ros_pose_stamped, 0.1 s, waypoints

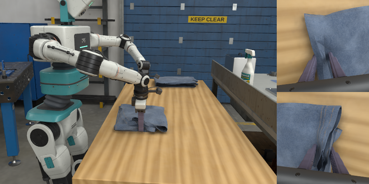R 468 -81 24, -2 24 -97, 10 -97 -24, 41. L 428 208 21, 3 -24 -97, 9 -96 24, 37. Base. Camera 660 -1264 517, -17 95 -26, 98 18 1
right_pose: {position: {x: 0.4676, y: -0.0807, z: 0.0236}, orientation: {x: -0.991, y: -0.049, z: 0.005, w: 0.123}}
right_gripper: {position: 0.0411}
left_pose: {position: {x: 0.4284, y: 0.2079, z: 0.0210}, orientation: {x: 0.991, y: 0.049, z: 0.009, w: 0.123}}
left_gripper: {position: 0.0366}
base: {forward: 0.0000, left: 0.0000, turn_left: 0.000}

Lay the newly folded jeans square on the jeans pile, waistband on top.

right_pose: {position: {x: 0.4669, y: -0.0767, z: 0.0216}, orientation: {x: -0.991, y: -0.049, z: 0.007, w: 0.124}}
right_gripper: {position: 0.0317}
left_pose: {position: {x: 0.4291, y: 0.2040, z: 0.0190}, orientation: {x: 0.992, y: 0.050, z: 0.005, w: 0.120}}
left_gripper: {position: 0.0294}
base: {forward: 0.0000, left: 0.0000, turn_left: 0.001}
